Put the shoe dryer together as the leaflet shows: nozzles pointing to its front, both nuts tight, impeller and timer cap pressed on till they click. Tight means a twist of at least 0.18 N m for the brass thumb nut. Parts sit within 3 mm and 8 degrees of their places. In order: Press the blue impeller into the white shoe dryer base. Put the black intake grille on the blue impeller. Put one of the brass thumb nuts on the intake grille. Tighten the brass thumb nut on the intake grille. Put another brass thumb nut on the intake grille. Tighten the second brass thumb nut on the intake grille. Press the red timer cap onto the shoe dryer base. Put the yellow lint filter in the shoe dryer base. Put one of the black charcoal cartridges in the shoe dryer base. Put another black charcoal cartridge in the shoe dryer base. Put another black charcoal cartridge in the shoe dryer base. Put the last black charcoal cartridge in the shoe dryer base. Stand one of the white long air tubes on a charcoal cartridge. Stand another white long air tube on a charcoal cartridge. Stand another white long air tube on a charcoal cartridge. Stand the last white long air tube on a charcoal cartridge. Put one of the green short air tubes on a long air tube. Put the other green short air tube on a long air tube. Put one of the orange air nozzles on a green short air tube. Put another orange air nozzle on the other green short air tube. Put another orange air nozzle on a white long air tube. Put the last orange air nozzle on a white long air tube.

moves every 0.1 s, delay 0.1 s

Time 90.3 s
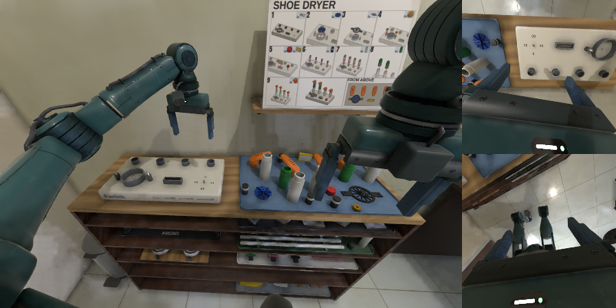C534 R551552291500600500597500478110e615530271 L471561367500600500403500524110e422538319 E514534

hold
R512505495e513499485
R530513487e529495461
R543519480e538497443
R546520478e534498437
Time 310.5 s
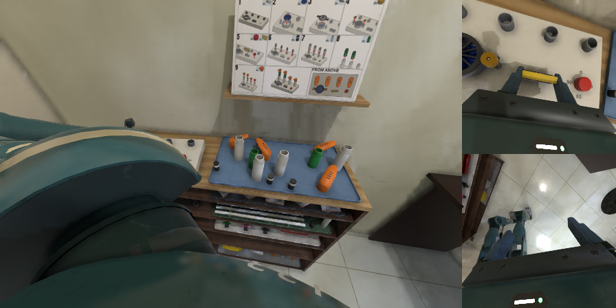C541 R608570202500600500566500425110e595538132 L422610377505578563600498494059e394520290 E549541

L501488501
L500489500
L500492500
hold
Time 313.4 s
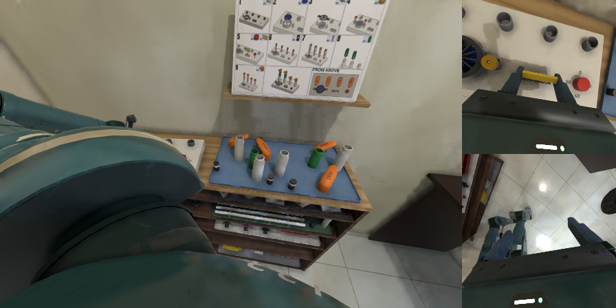C541 R608571202500600500566500425110e595538131 L422610378505581558600499493059e397514295 E549541

hold
L500501500
L500503500
L500506500
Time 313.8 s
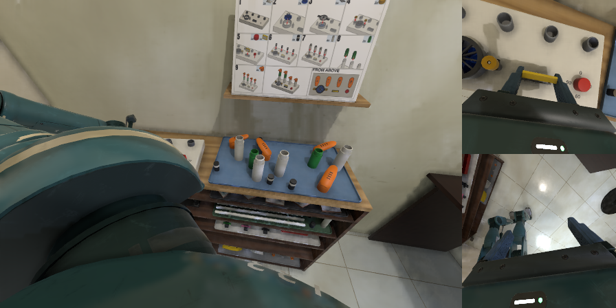C541 R608571202500600500566500425110e595538131 L422610378505581558600499493059e397514295 E549541

L500508500
L500509500
L500510500
L500511500
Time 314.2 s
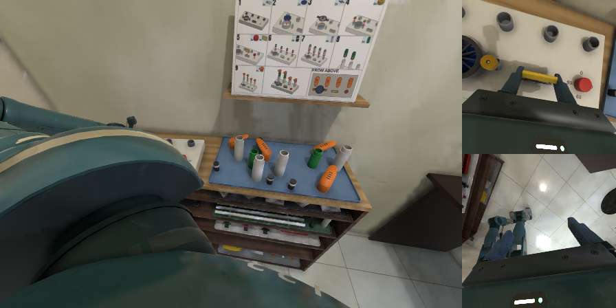C541 R608571202500600500566500425110e595538132 L422611378505580560600499493059e396516295 E549541

hold
L500511500
hold
hold
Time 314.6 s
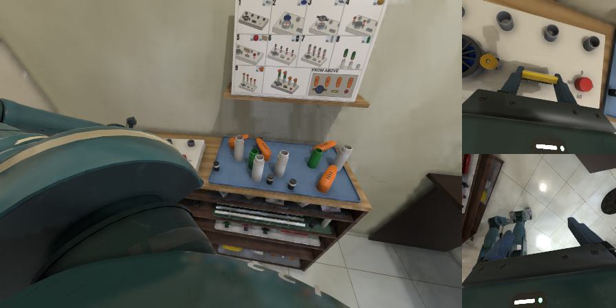C541 R608571202500600500566500425110e595538132 L422611378505580560600499493060e396517294 E549541

L500503501
L500496501
L500491501
L501488500
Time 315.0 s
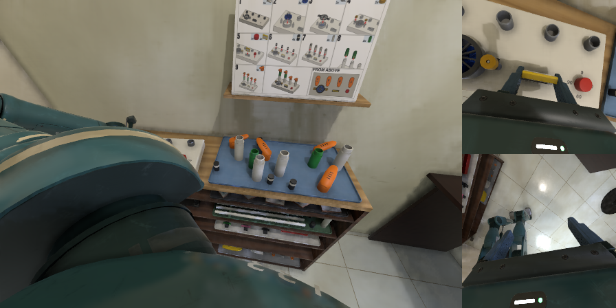C541 R608571202500600500566500425110e595538131 L422610377505581558600499493059e397515294 E549541

L500489500
L499492501
hold
L500499500
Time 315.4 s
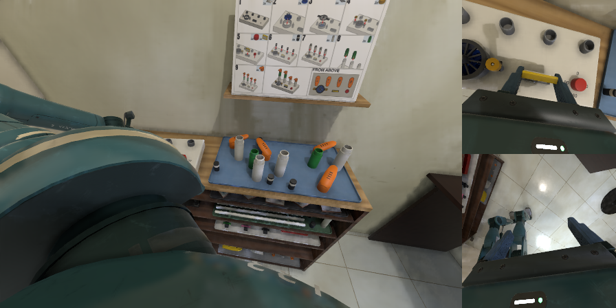C541 R608571202500600500566500425110e595538131 L422606378505581558600499493059e399510294 E549541

hold
hold
L500504500
L501508499500499500500
L502509499
